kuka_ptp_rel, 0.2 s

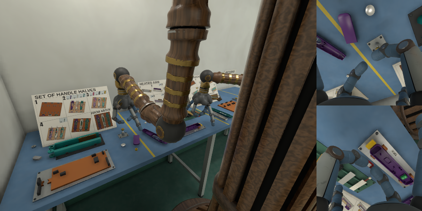R joints 74 43 -123 122 32 -92 -38, 440 -160 884, 6 1 -100, -14 99 0, 13, tips 0 -16 163, 122 0 174, 0 17 164, -121 0 174. L joints -64 0 77 113 0 -114 -83, 508 340 909, 0 0 -100, -34 94 0, 18, tips 0 19 163, 146 0 157, 0 -19 163, -142 0 161. Torso joints 535. Base. Camera -261 475 1339, 84 -38 -39, -41 -91 2

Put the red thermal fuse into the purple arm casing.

R: PTP_REL {A1 -2.84, A2 -3.10, A3 -0.67, A4 -0.30, A5 -2.58, A6 -1.51, A7 2.66}
R: GRIP(0.0)
L: GRIP(18.4)
